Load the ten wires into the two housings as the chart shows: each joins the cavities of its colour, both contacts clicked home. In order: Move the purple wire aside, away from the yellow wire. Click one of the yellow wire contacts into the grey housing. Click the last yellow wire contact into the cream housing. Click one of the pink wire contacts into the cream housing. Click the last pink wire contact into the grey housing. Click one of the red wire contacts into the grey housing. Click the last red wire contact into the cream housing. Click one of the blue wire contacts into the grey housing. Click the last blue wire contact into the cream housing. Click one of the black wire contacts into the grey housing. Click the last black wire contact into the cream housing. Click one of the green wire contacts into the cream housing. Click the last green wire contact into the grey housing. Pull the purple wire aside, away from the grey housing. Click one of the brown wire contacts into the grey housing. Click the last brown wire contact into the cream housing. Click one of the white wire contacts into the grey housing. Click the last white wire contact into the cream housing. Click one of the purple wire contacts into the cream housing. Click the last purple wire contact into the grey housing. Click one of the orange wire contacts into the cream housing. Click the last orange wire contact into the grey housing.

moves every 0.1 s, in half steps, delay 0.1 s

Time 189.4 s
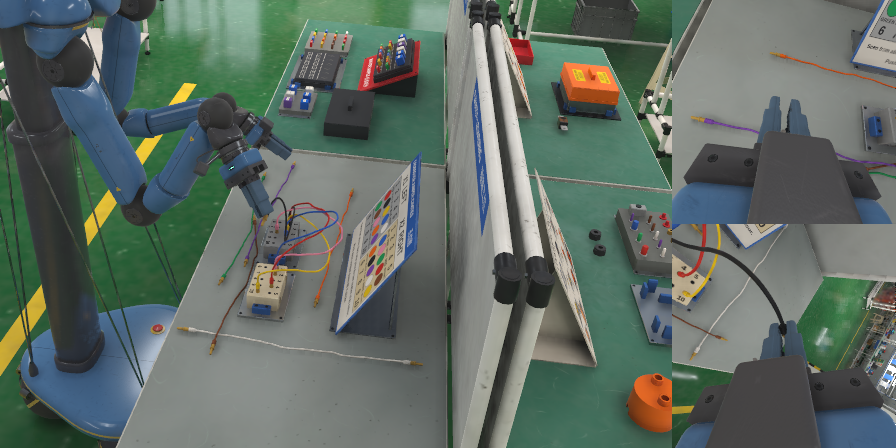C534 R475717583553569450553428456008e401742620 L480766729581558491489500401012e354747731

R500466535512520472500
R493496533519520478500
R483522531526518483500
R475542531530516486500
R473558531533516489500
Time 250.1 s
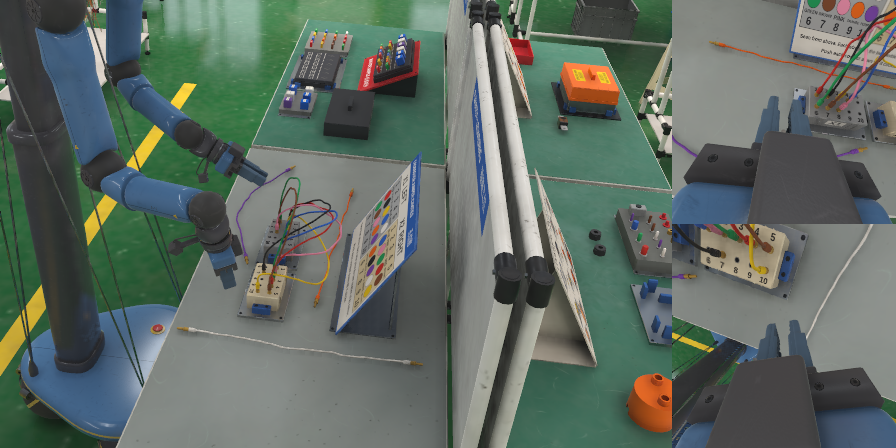C534 R452767580508598520533516407015e382718613 L466764688587549491489500401015e360717749

R459506483487518530500
R459510481485518529500
R460518479485520529500
R464522480488520528500
R469526481488518528500
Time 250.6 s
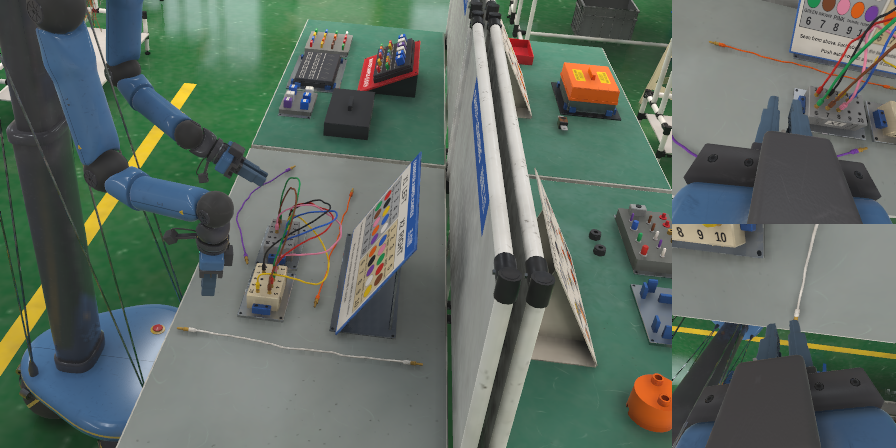C534 R441770574483598508511510401015e384717613 L466764688587549491489500401015e360717749

R473530484489518530500
R478538489491518531500
R485542493492516529500
R493548496495512523500
R498550500497508516500
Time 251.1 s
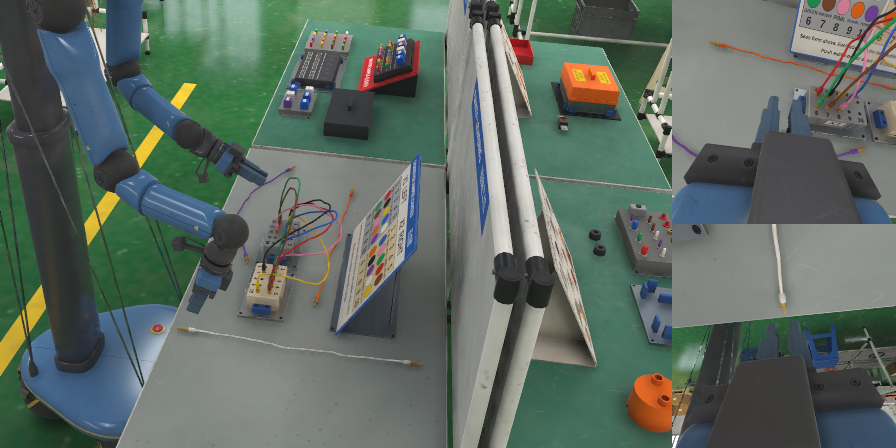C534 R435781571458591504494501400015e393714608 L466764688587549491489500401015e360717749

R500532502498504508500
hold
hold
hold
hold
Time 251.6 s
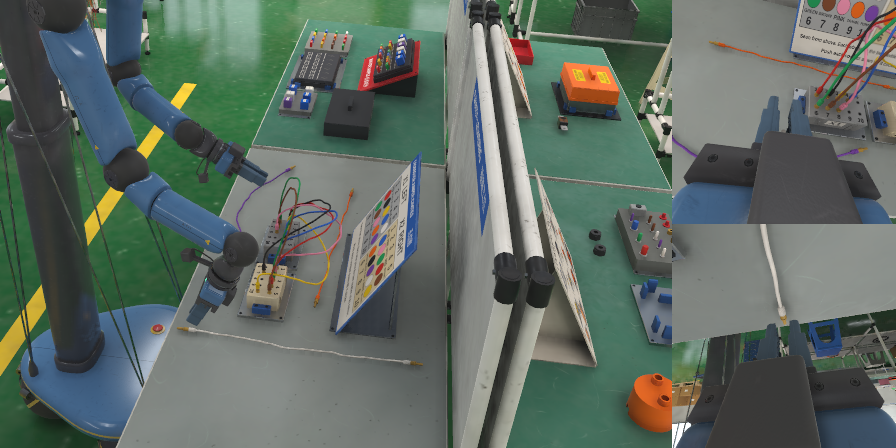C534 R435786571453588504491500400015e396713607 L466764688587549491489500401015e360717749

hold
hold
L500500502
hold
hold
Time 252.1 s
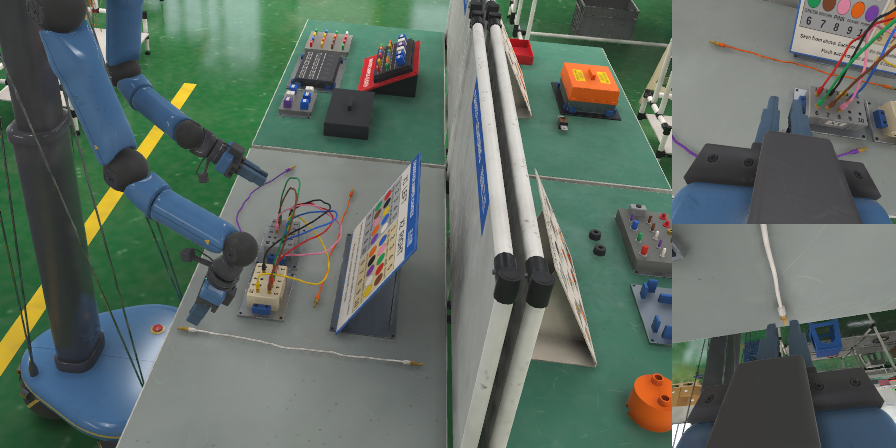C534 R435786571453588504491500400015e395713607 L466764688587549491489500401015e360717749

hold
R490522500500502500500
R483540502500504500500
R487538501
R496528499
R500518500
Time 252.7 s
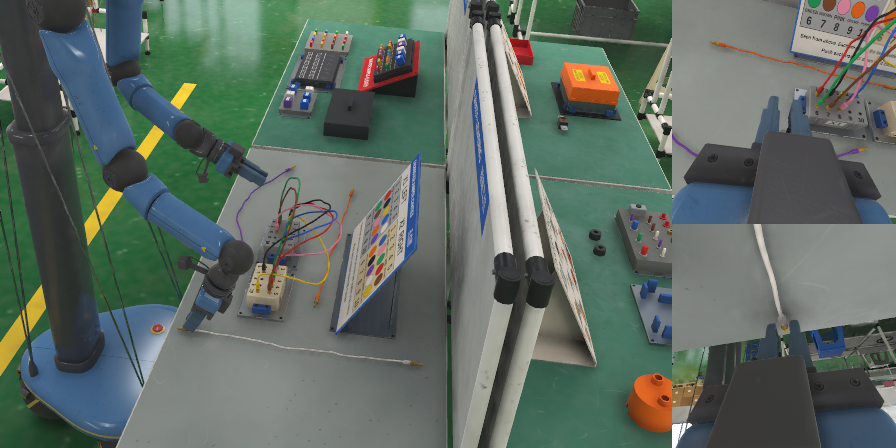C534 R432793571453588505489500401015e396713606 L465764688587549491489500401015e360717749

R500512500
hold
hold
R500506500500500500484
hold
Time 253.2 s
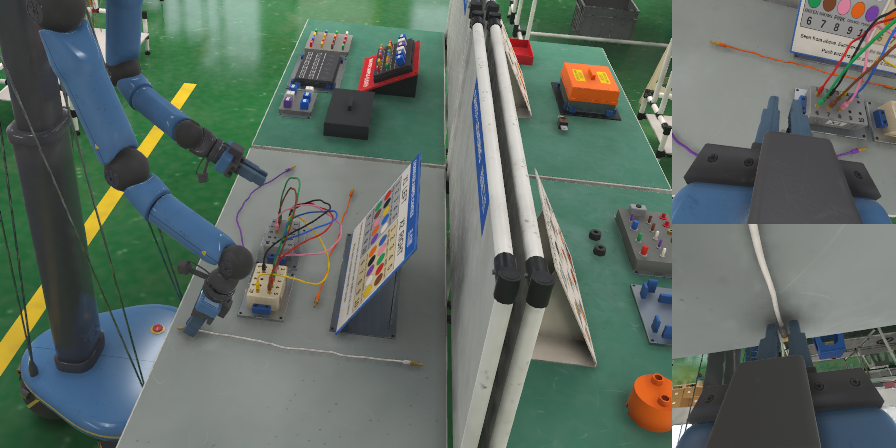C534 R432795571453588505489500401015e397712606 L465764688587549491489500401015e360717749

hold
hold
hold
hold
hold
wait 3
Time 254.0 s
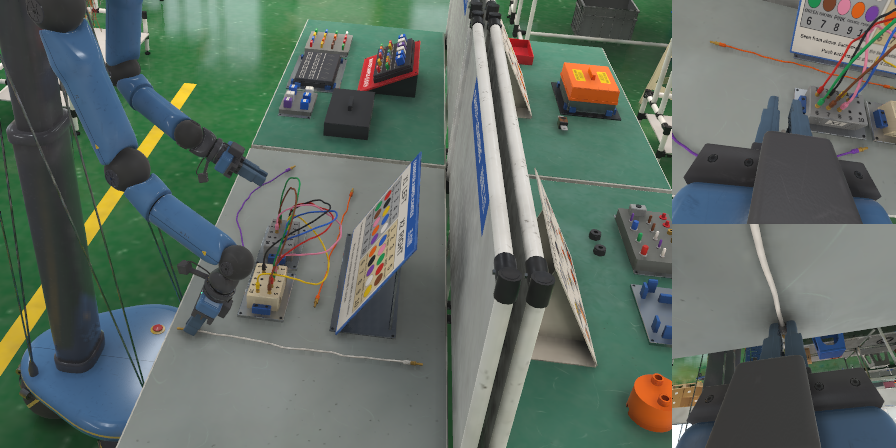C534 R432795571453588505489500401009e397712606 L465764688587549491489500401015e360717749

R498478500495500493500
R497450495491500486500
R486430472489500487500
R475422447488498491500
R470424432489498495500
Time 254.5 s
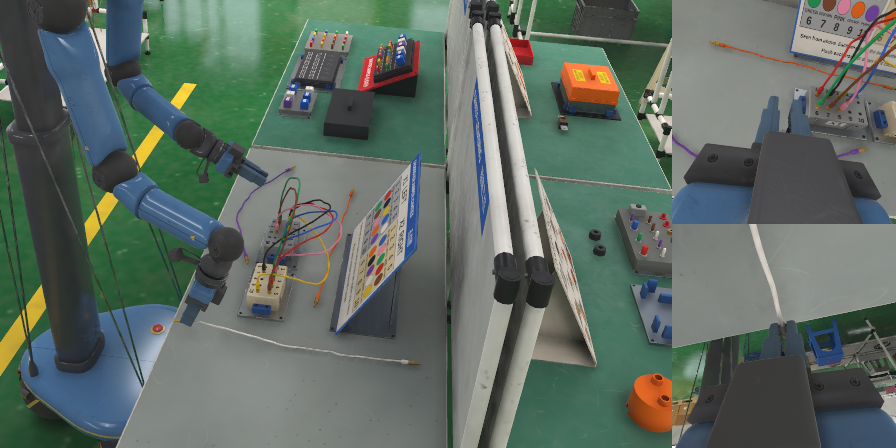C534 R430781565462593498489493401008e387716610 L466764688587549491489500401015e360717749

R468430421488498497500
R470434415488498497500
R468436415490498500500
R468438415490500500500
R468438415490500498500
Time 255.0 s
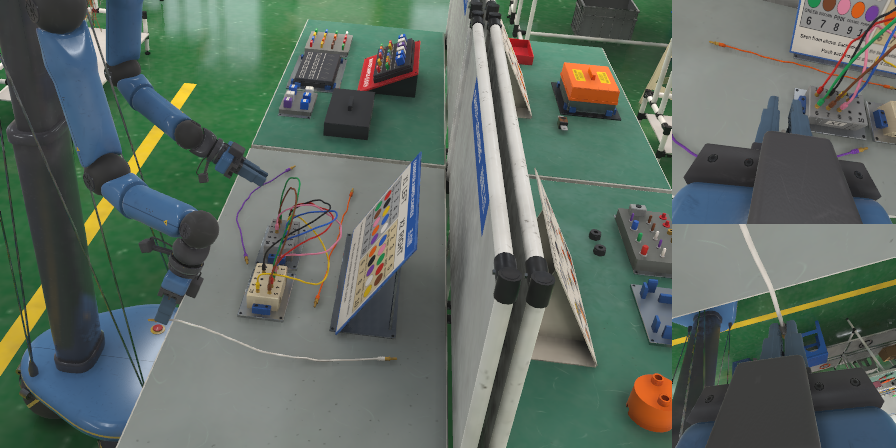C534 R422763542465593488490484402008e385716605 L466764688587549491489500401015e360717749

R468436415490498498500
R469436417490498498500
R473436418491498496500
R477434419491498496500
R486428427488498491500
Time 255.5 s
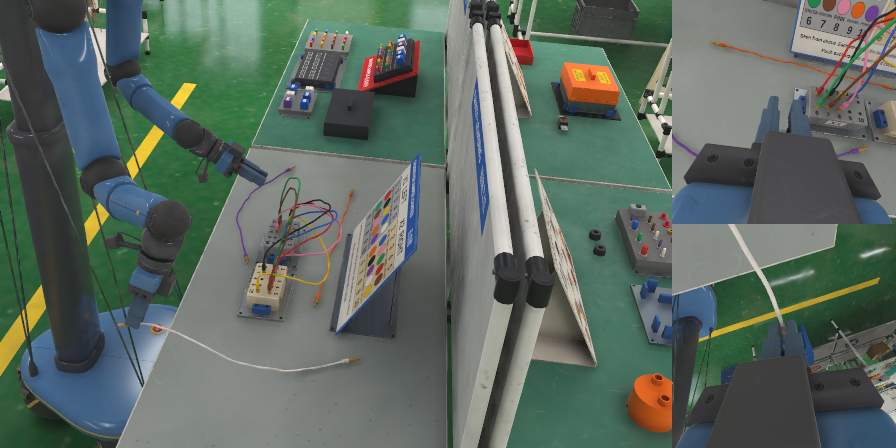C534 R414746519468593480491476403008e387712594 L465764688587549491489500401015e360717749

R498424446485498484500
R523440499482496478500
R548462552483494476500
R557484582486494479500
R557498593492496480500
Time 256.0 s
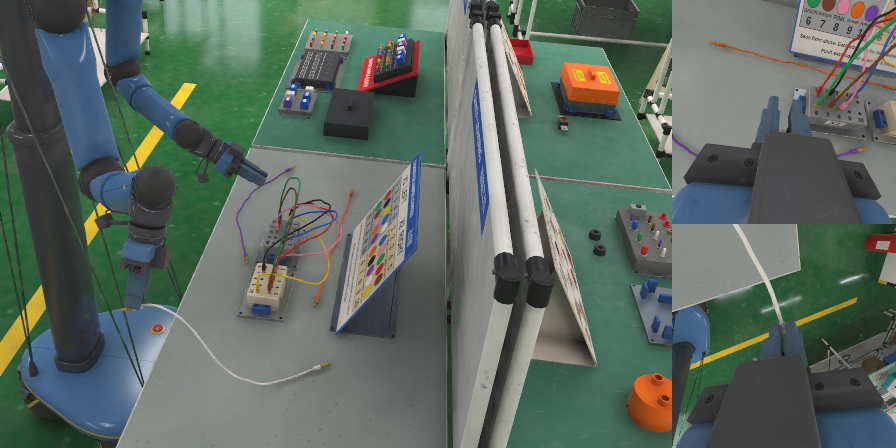C534 R422732522487593466489464407008e385714599 L465764688587549491489500401015e360717749

R557508595498496483500
R553512594499498487500
R550514595500498490500
R550516597502498490500
R549518601502500490500
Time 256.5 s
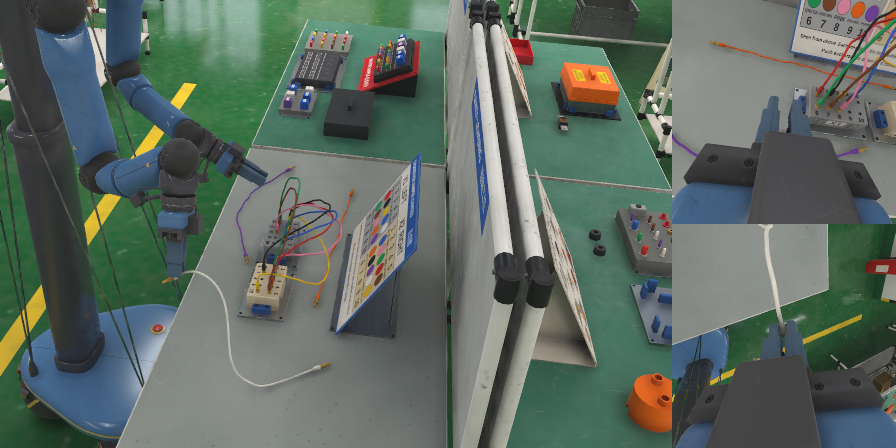C534 R436735548500593463487464408008e380718613 L466764688587549491489500401015e360717749

R547518601504500493500
R545518602506498493500
R543520602508498493500
R541522601508498492500
R539520603508498490500
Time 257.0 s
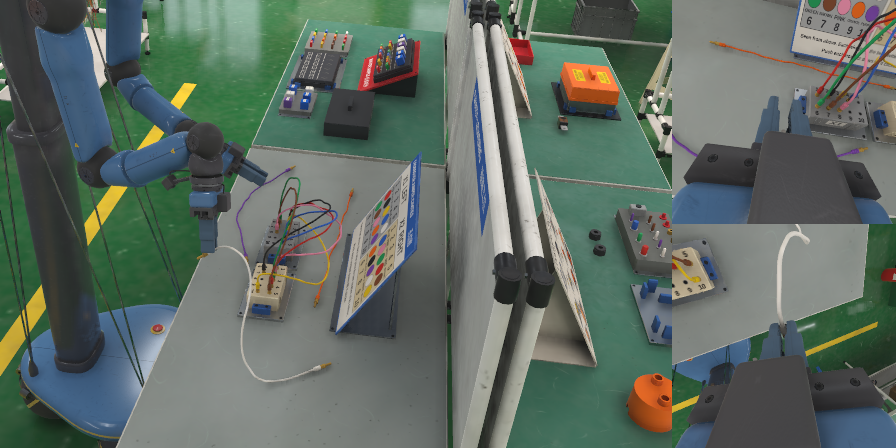C534 R448740576507594467485468406008e377719621 L466764688587549491489500401015e360717749

R534520606509496486500
R531520607508496483500
R529520607509496479500
R527522608511494478500
R523524608512494476500
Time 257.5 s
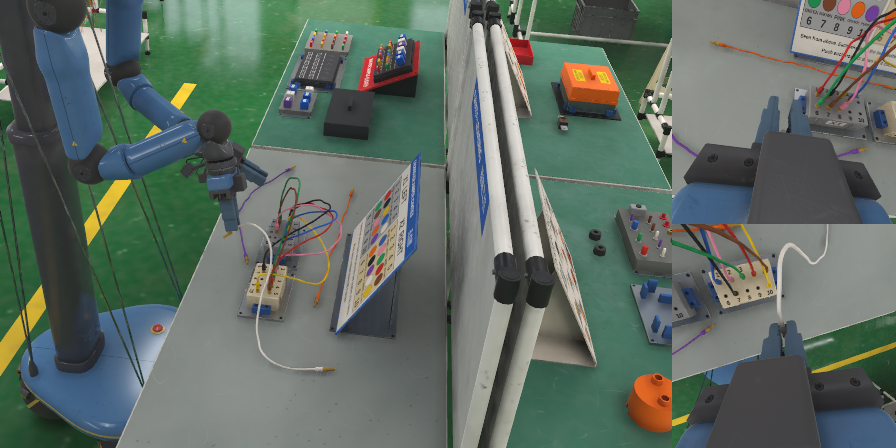C534 R456745605523594474484478404008e369720625 L466764688587549491489500401015e360717749

R523526610510494474500
R521530607510494472500
R522532605511494470500
R521536597511494468500
R524540585510494465500
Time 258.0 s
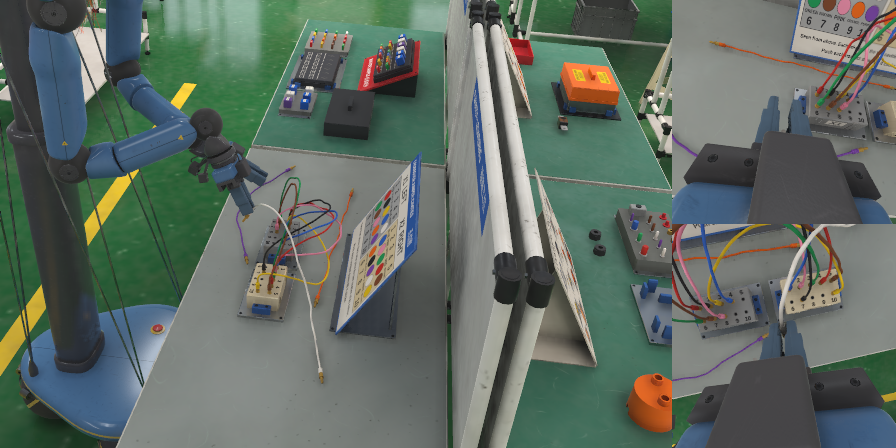C534 R462753633549586484485490402008e358720623 L465764688587549491489500401015e360717749

R526540567506496462500
R530540548504496462500
R537544529502494462500
R544548512500494461500
R549552501500496463500
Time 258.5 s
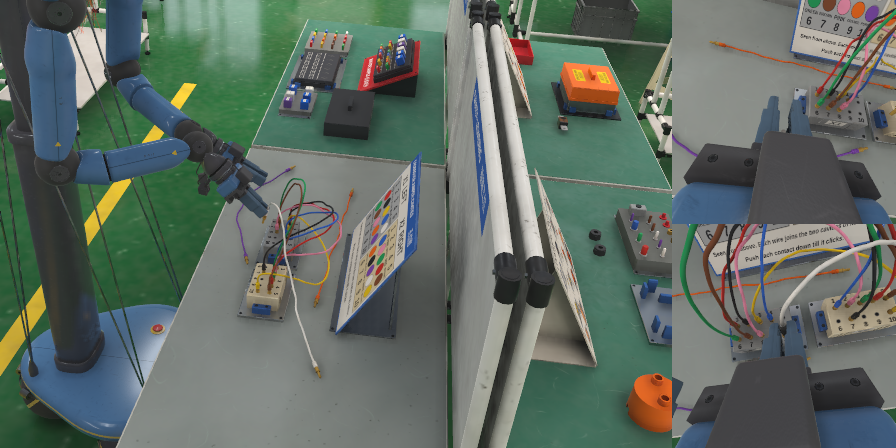C534 R472764644576564489487498401008e354719620 L465764688587549491489500401015e360717749

R551554493499496467500
R540548495497496475500
R527536498500498484500
R513520499500500492500
R502508500
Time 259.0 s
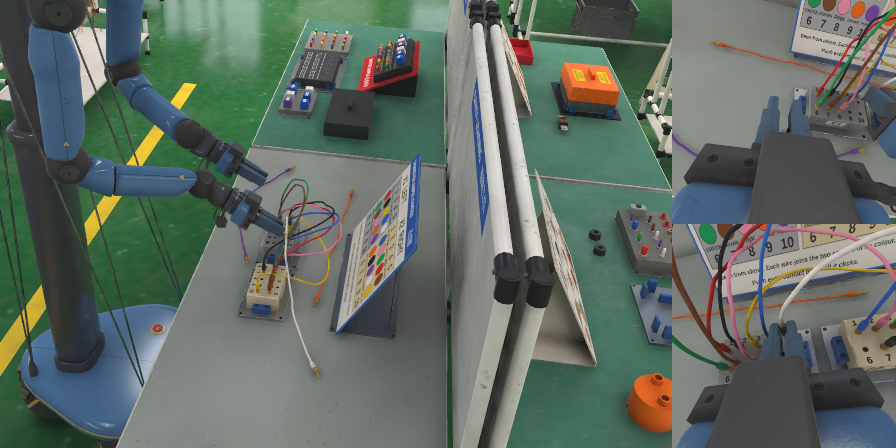C534 R481774643588547490489500401008e359720623 L466764688586549491489500401015e360717749

hold
hold
R500504500
R500508500500498500500
R500516500
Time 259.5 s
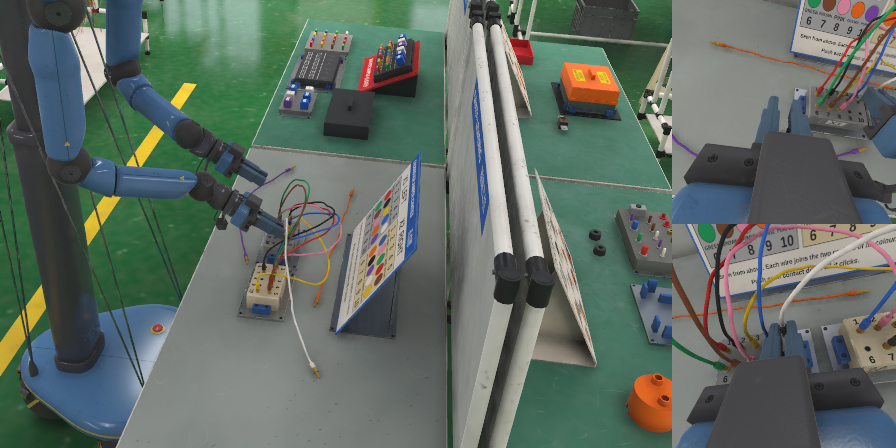C534 R481775643588547490489500401008e359720623 L465764688587549491489500401015e360717749

R498524500
R498516500
hold
hold
R498518500
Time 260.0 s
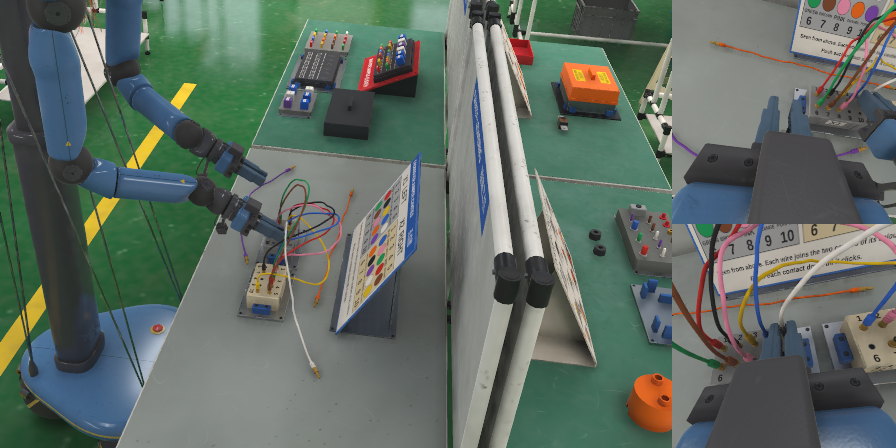C534 R481778643588546491489500401008e360720623 L465764688587549491489500401015e360717749

R498526500501500504500
R496528499501500506500
R496532499500500508500
R496528499
hold
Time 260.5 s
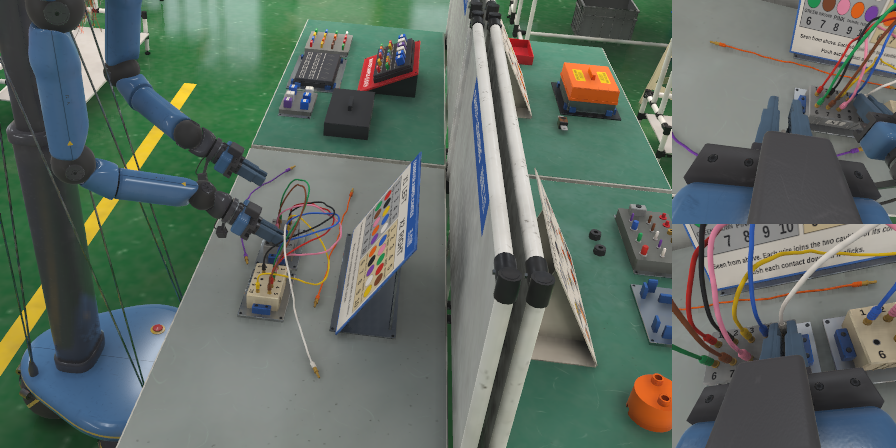C534 R481781643588547490489500401009e362720624 L465764688587549491489500401015e360717749

hold
hold
R498512500502500502510
R500504500500500500504
hold
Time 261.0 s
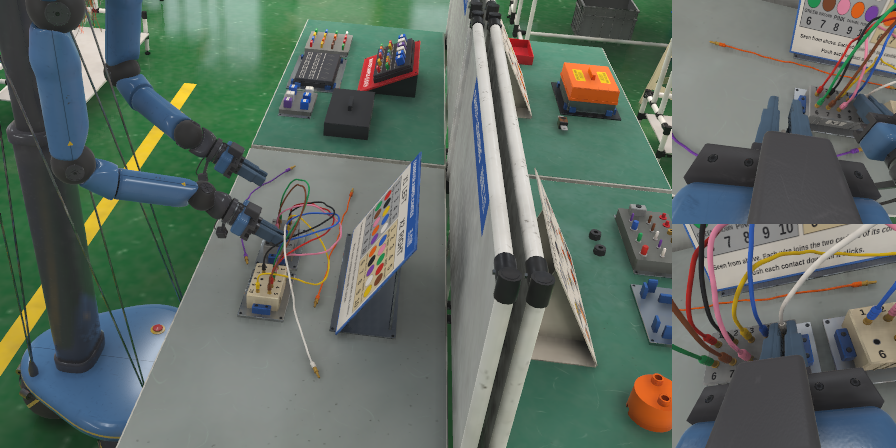C534 R481781643588546490489500401008e362720624 L465764688587549491489500401015e360717749

R502498500
R513470499
R521444497
R515458497
hold
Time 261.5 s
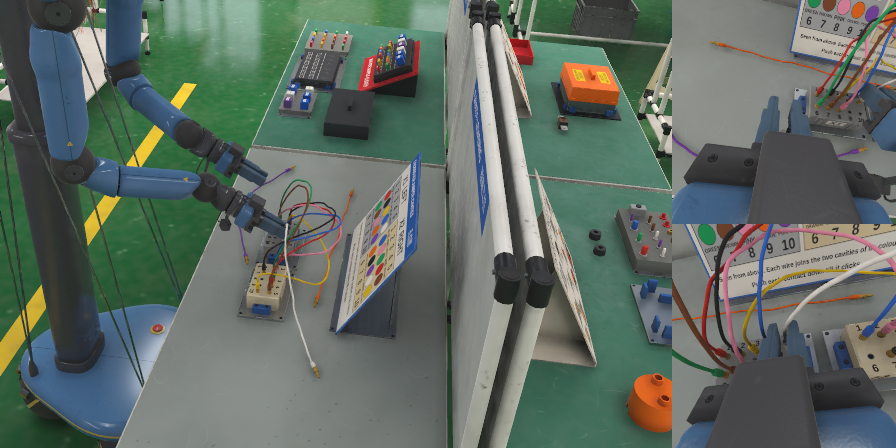C534 R484773643588547491489500401013e361720624 L466764688587549491489500401015e360717749

R502496498
hold
hold
hold
hold
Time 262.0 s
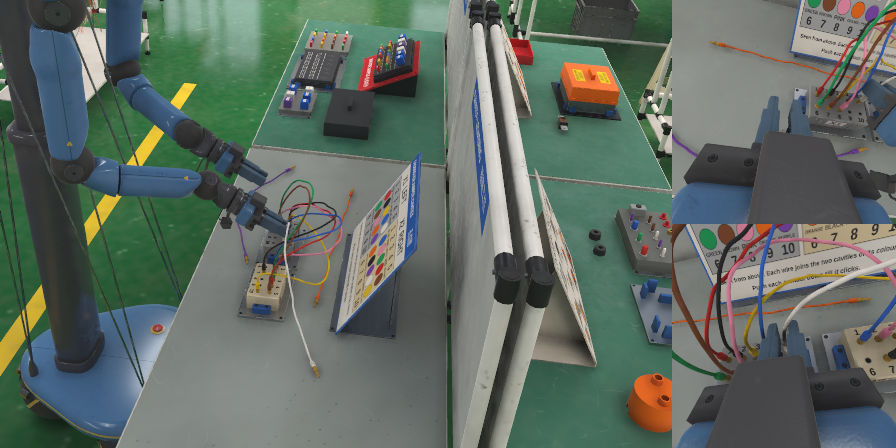C534 R484773643588547490489500401012e361720624 L466764688587549491489500401015e360717749

hold
R474488505 L500476500
R449472507 L500448500
R435450506 L498426500
R437428506 L498412500
R448412505 L498408500
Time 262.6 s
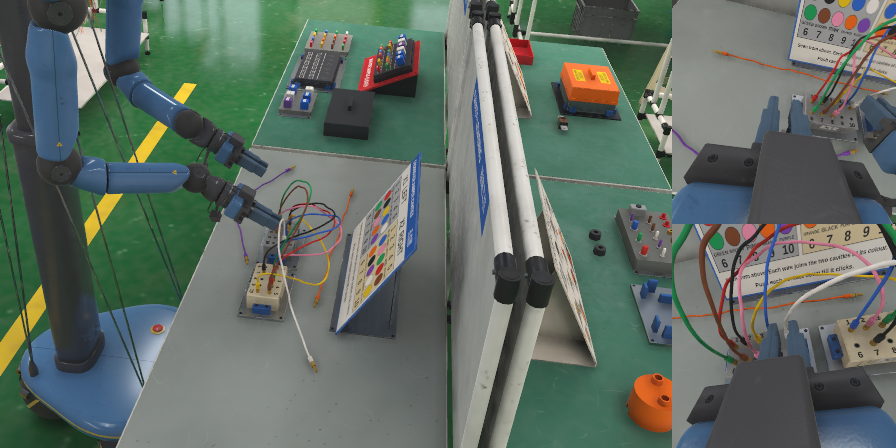C534 R474765644588547491489500401012e349718618 L466752688586549490489500401015e359716751

R462402504500500500503 L500412500
R475400503 L502426500
R481404502 L504444501
R485416501 L502470500
R489436502
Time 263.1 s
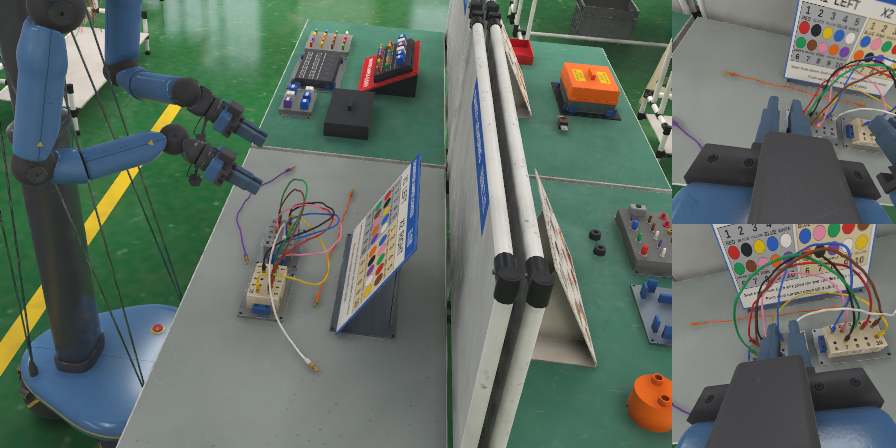C534 R464738645588547491489500401015e342716613 L465732688586549490489500401015e359717750

R494464501 L500498500
hold
hold
hold
R502500500
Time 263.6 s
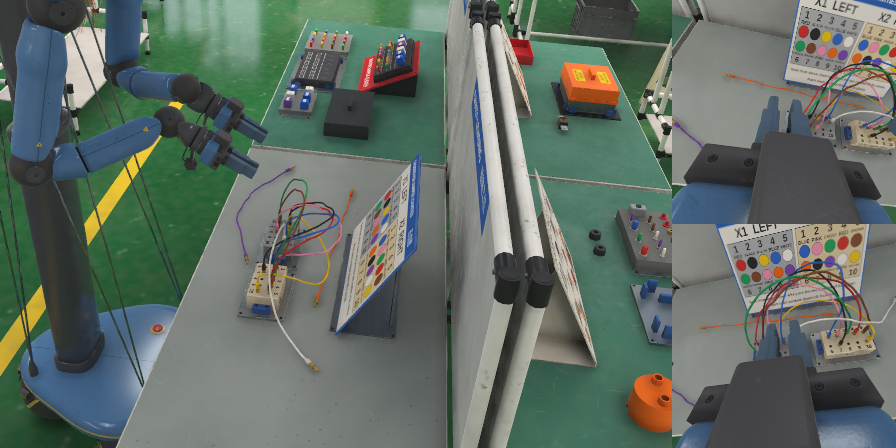C534 R463732645588547491489500401015e342716613 L465731688587549491489500401015e359717750

hold
hold
R500500502
hold
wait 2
B500498500
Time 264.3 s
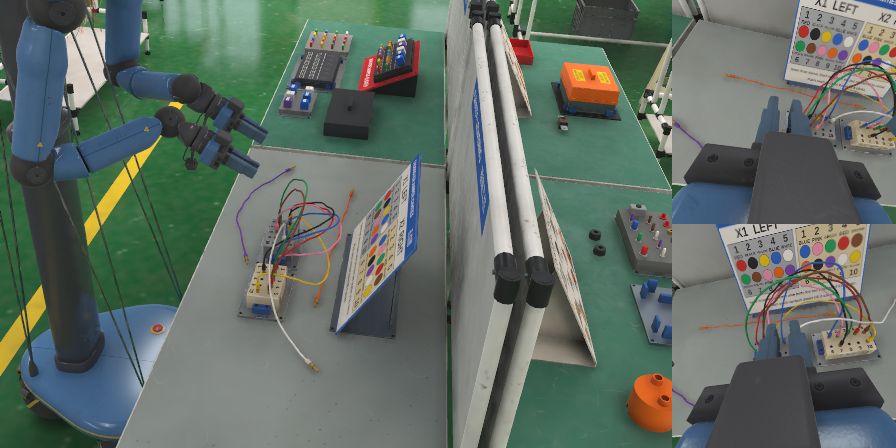C534 R463732645588547491489500401015e343717613 L465731688587549491489500401015e359717750

B500490500
R500500498 B500480500
B500470500
B500461500
B500454500
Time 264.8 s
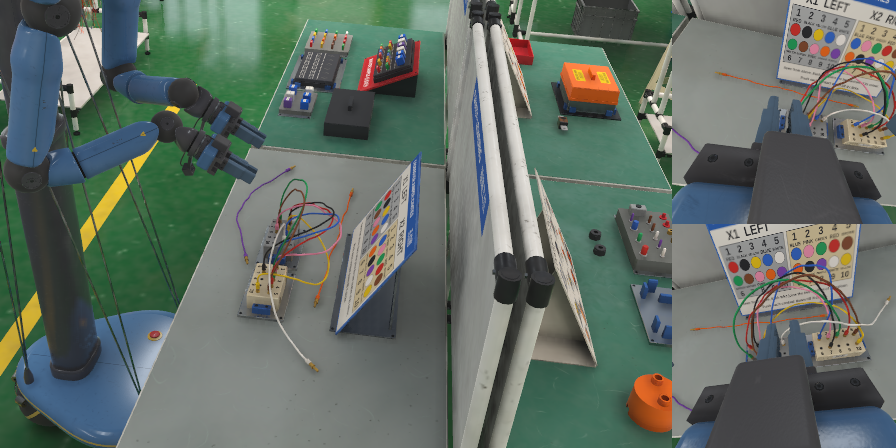C534 R462732634588547490489500401015e341717600 L464732677586549490489500401015e358717737

B500451500
B500449500
B500450500
B501452500
B501457500
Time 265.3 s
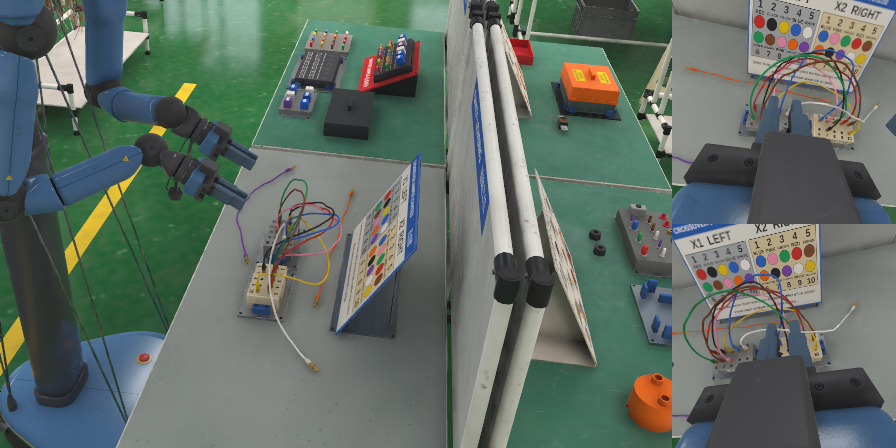C534 R459732605588547491489500401015e338717573 L461731648587549491489500401015e355717710

B500464500
B500473500
B500483500
B500493500
hold
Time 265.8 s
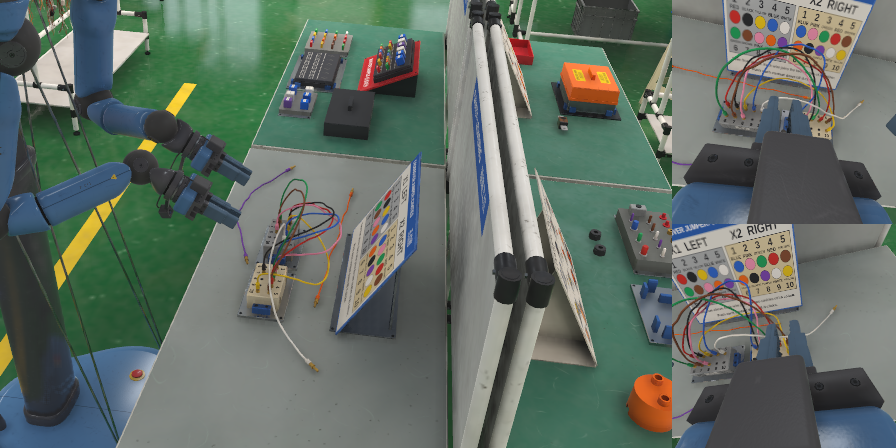C534 R458732592588547491489500401015e337717560 L460731635587549491489501401015e354717697

hold
hold
hold
hold
hold
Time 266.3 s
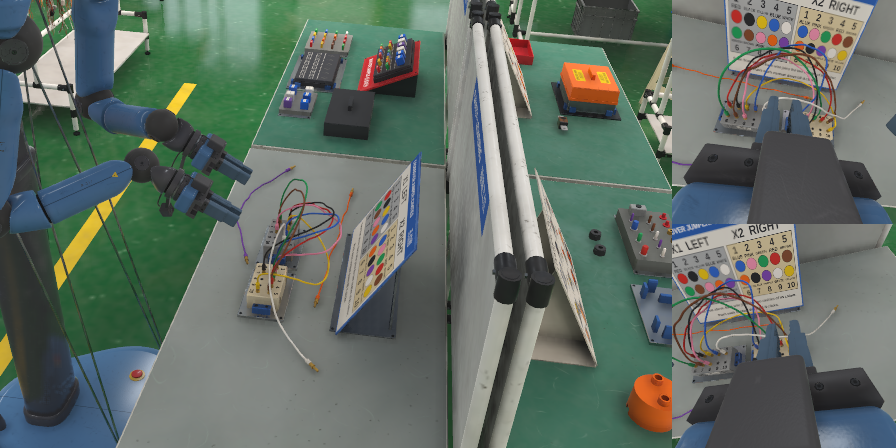C534 R458732593588547491489500401015e337717560 L460731636587549491489500401015e354717697

hold
hold
hold
R500506500 L500506500
R500514498e500516500 L500514498e500516500
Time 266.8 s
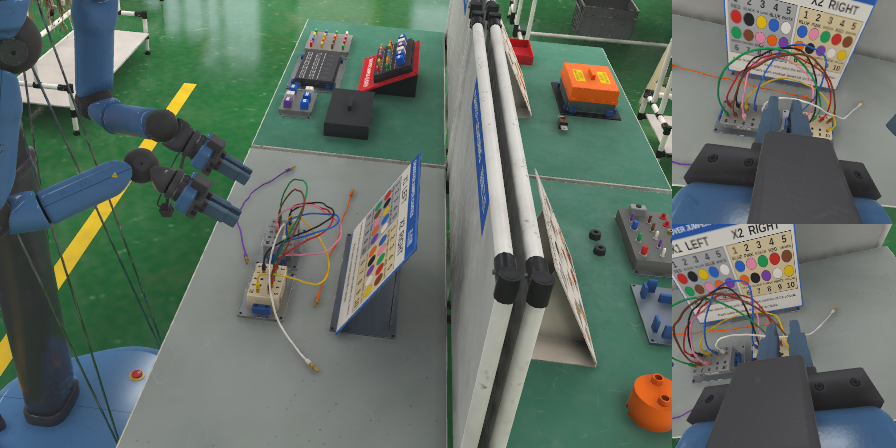C534 R458733593588547490489500401015e337717560 L460732636587549491489500401015e354717697

R500524498e500530500 L500524498e500530500
R500534500e500538500 L500534500e500538500
R500542502e500538500 L500542500e500538502
R500552502e498540500 L500552502e498540502
R500550500e498540500 L500550500e500540502
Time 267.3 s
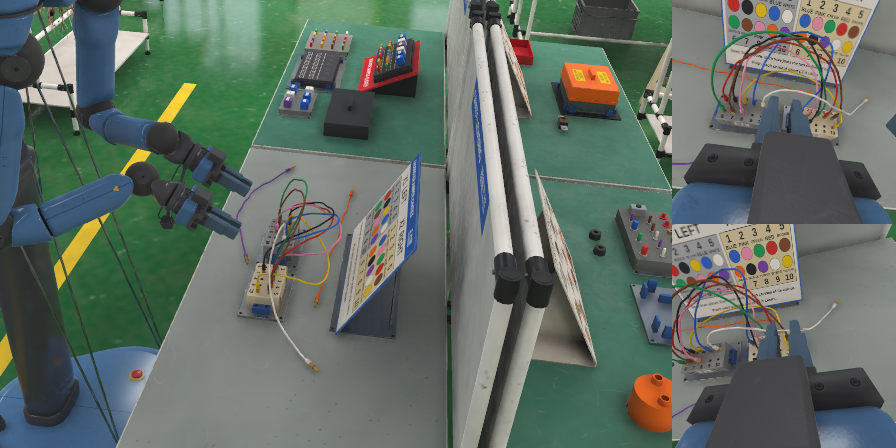C534 R458744593588547491489500401015e337726560 L460743636587549491489500401015e354726698

R500538500e500540500 L500540500e500540500
R500536500e500540500 L500536500e500540500
R500538500e500540500 L500538500e500540500
R500540500e500540500 L500540500e500540500
R500538500e500540500 L500540500e500540500
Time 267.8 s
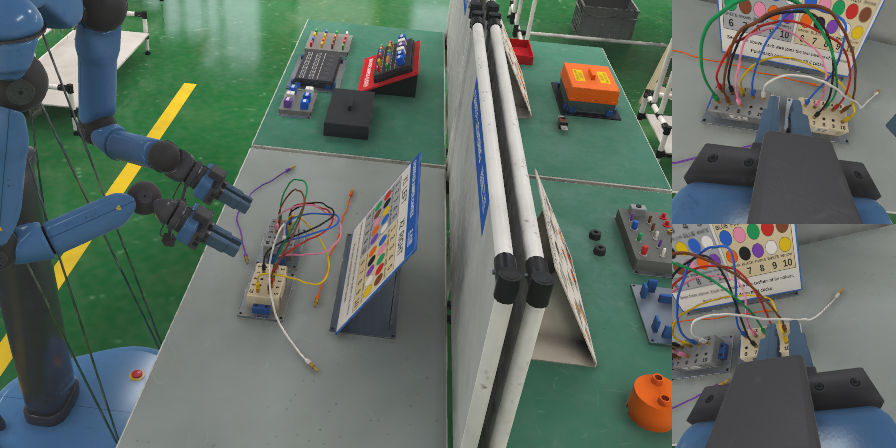C534 R458755593588547491489500401015e337737560 L460754636587549491489500401015e354737698

R500540500e500540500 L500540500e500540500
R500538500e500540500 L500538500e500540500
R500540500e500540500 L498538500e500540500
R500540500e500540500 L498540500e500540500
R500540500e500540500 L500540500e500540500
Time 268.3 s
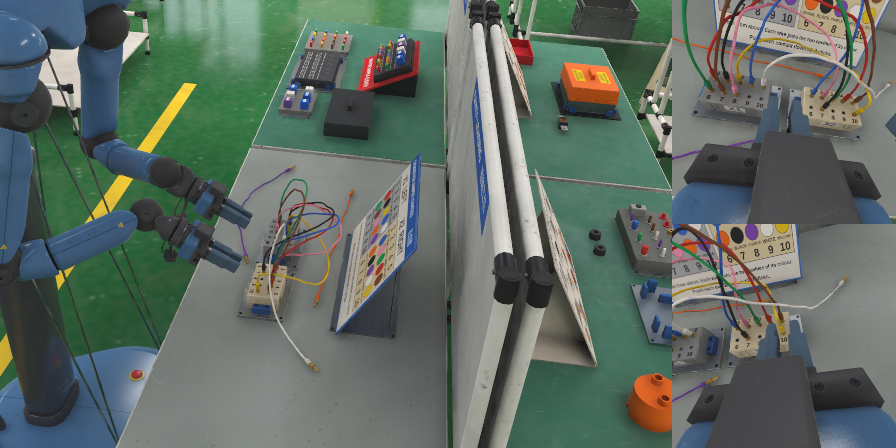C534 R458766593588547491489500401015e337748560 L460765636587549491489500401015e354748698

R500538500e500540500 L500540500e500540500
R500538500e500540500 L500538500e500540500
R500538500e500540500 L500538500e500540500
R500538500e500540500 L500538500e500540500
R498538500e500540500 L500538500e500540500
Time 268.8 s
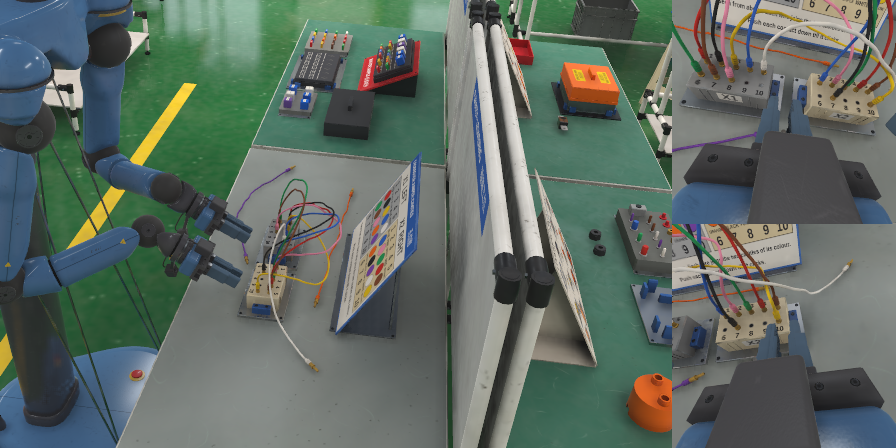C534 R458777593588547491489500401015e337759560 L460776636587549491489500401015e354760698

R498538500e500540500 L500538500e500540500
R500534500e500540500 L500534500e500540498
R500524500e502538500 L500524500e502538498
R500512500e502524500 L500512500e500524498
hold
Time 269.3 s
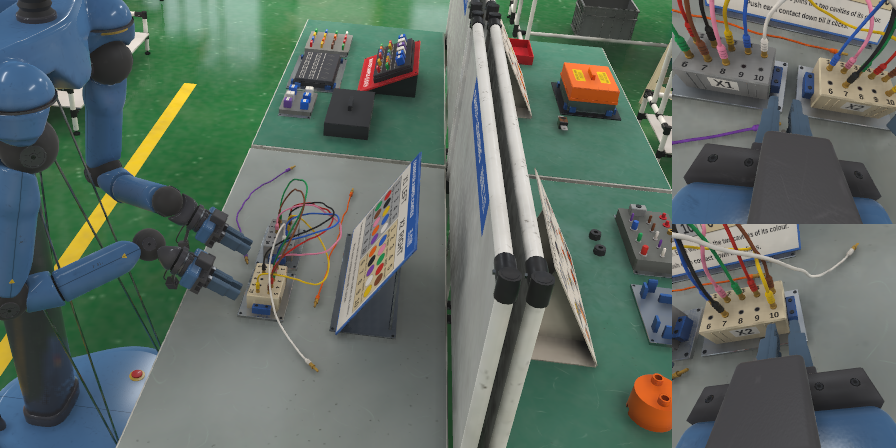C534 R458784593588547491489500401015e337769560 L460784636587549491489500401015e354769697

hold
R500502500
hold
hold
R495490493494496507500 L503500525
R491480486489490514500 L505500550
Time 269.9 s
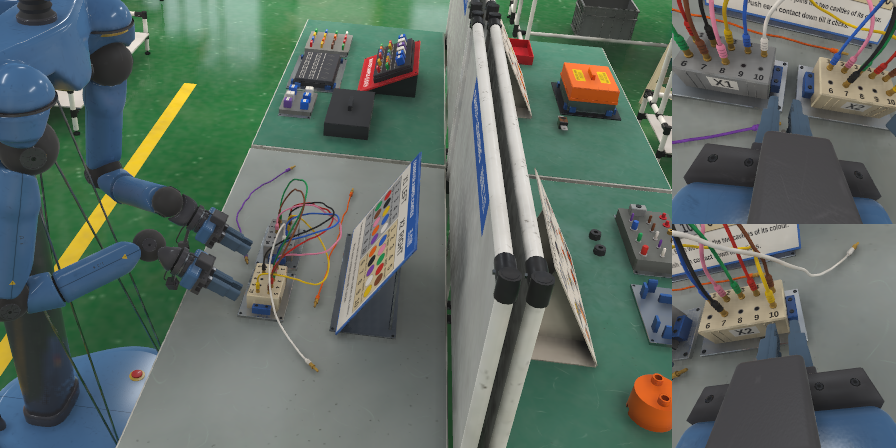C534 R458784592587549491490498400015e337769561 L460784638586549491489500401015e352769698

R488470481484486517500 L505500559
R487466477479484520500 L505500552
R489466475478484524500 L504500530
R494468474478484524500 L502498509
R501472476478482524500
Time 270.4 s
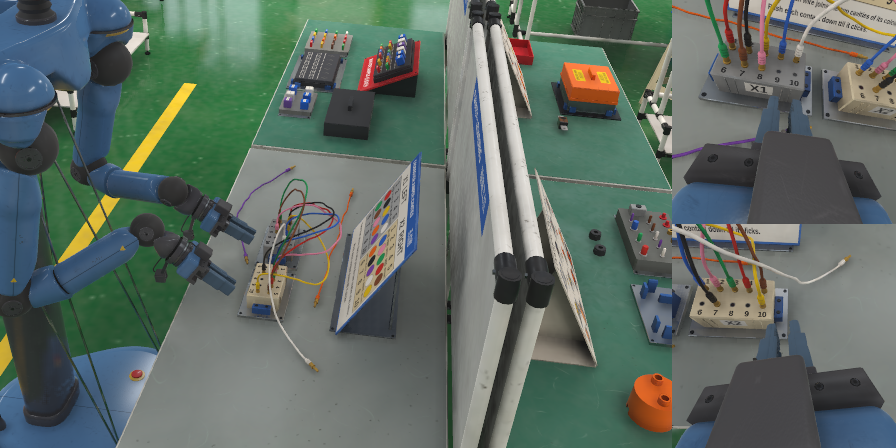C534 R455775586577563493508480402015e341770566 L461784648587549490489500401015e344767697

R507476477476482523500
R511478478477482521500
R517482477477482521500
R525488479476484523500
R529490480476484523500
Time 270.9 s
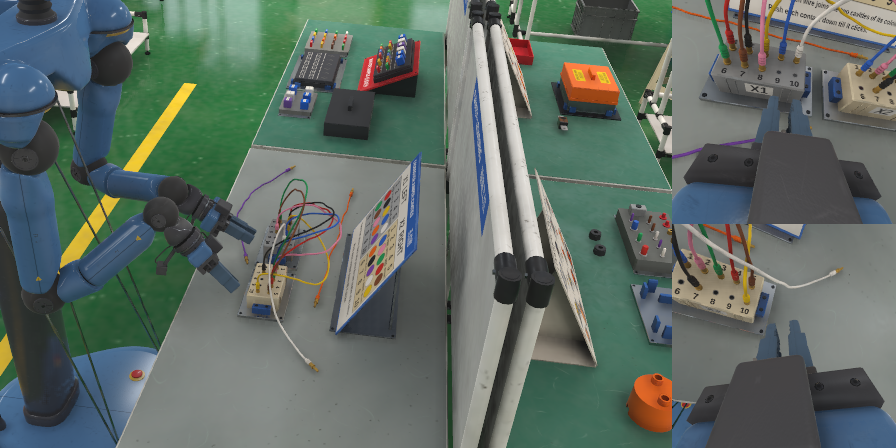C534 R459770580564576490530463412015e359773572 L461784648587549491489500401015e345767697

R533492479477484521500
R533496479477484521500
R533498481477484521500
R533498481477482521500 L500500500
R531502478477482521500
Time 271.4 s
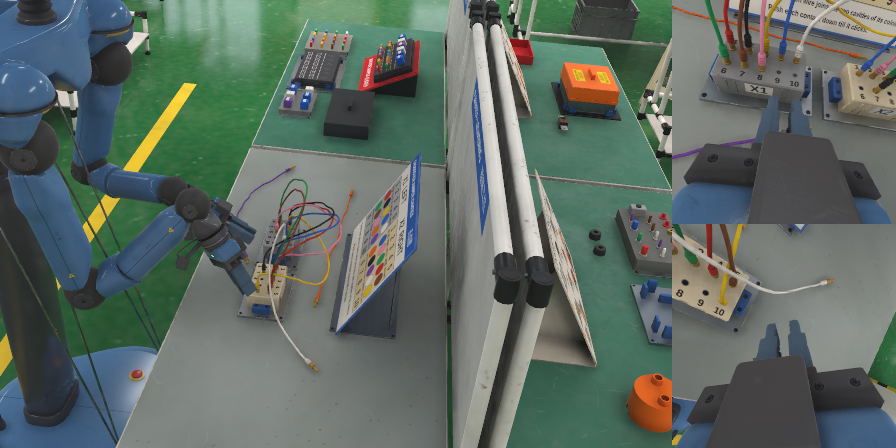C534 R468769574550585481552453429015e379771576 L461784648587549491489500401015e345767697

R531506478477482521500
R531506478475482519500
R532506476475482519500
R532506476475482519500
R534506477475482519500
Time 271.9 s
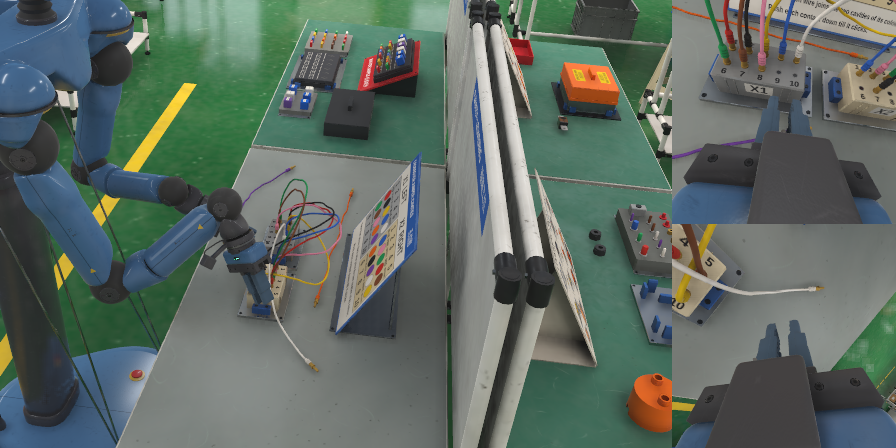C534 R477770568537587468572451451015e392767577 L461784648587549491489500401015e345767697

R536504477475484521500
R538500478477484521500
R538498478477484521500
R538498476476486523500
R533500479478488526500
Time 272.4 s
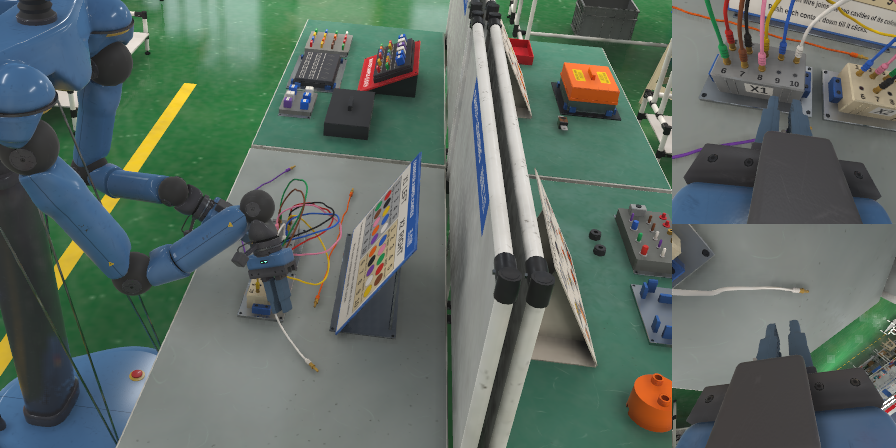C534 R487771561525585453588460474015e404761579 L461784648587549491489500401015e345767697

R529504482480488526500
R523514487482490527500
R517522489484490527500
R510528494487492524500
R503532497492494519500
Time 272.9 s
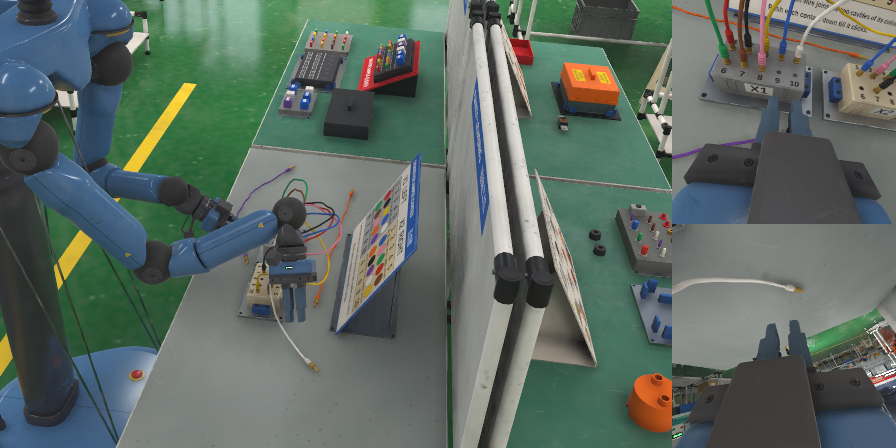C534 R493776558509580441597480488015e413755581 L461784648587549491489500401015e345767697

R498522500495496511500
R500506500
hold
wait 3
R498500500
R498500498
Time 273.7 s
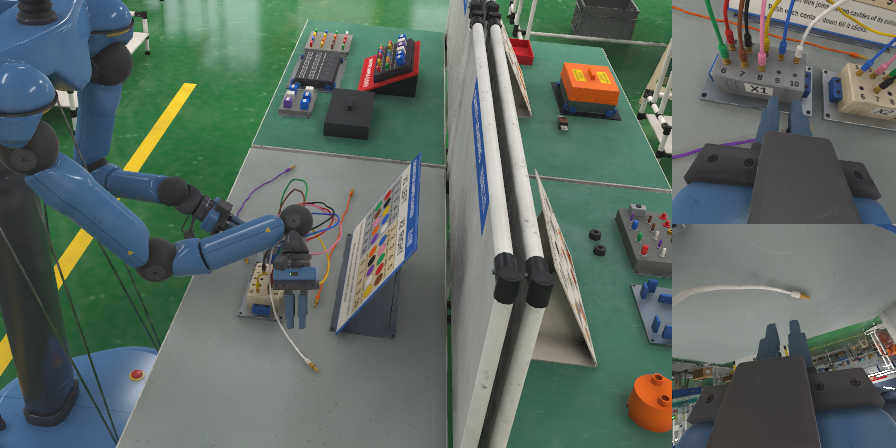C534 R493779558506579439598485490015e414754581 L461784648587549491489500401015e345767697

hold
hold
hold
R502496498500492502500
R505494495501482504500
